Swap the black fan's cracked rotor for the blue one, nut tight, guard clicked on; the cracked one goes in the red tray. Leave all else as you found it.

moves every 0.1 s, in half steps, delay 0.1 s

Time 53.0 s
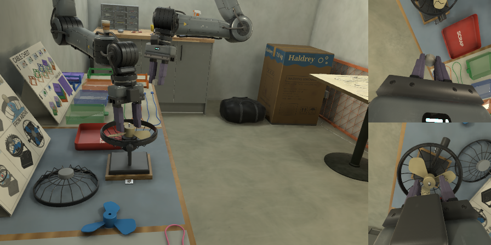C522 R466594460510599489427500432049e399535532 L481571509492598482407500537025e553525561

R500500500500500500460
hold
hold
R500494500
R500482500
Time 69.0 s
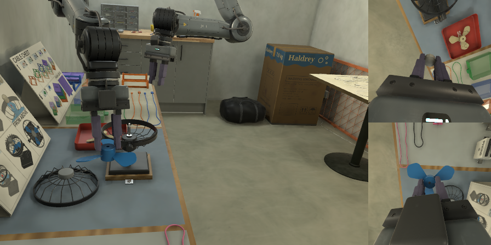C522 R467578396511595472408499461029e417507489 L481571509492598482407500537025e553525561

R499510545501498497500
R498508565500494500500
R500504584500488500500
R501504595500484500500
R501504599501482502500
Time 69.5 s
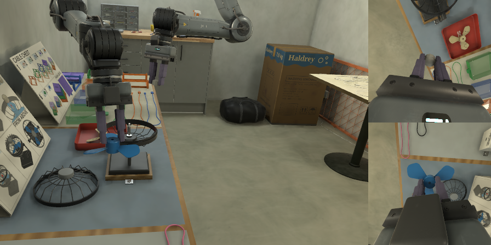C522 R466579410513595473410500457029e412520502 L481571509492598482407500537025e553525561

R501502599501482502500
R501500599502482499500
R501502599502482499500
R501502599500482500500
R500502598500482500500
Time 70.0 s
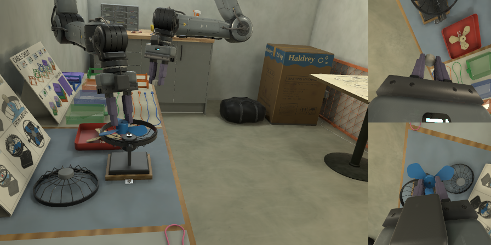C522 R466579437518595476418500443029e403532523 L481571509492598482407500537025e553525561

R500502589500484500500
R501502575501488502500
R501508548503492501500
R500514524502496499500
R502512508
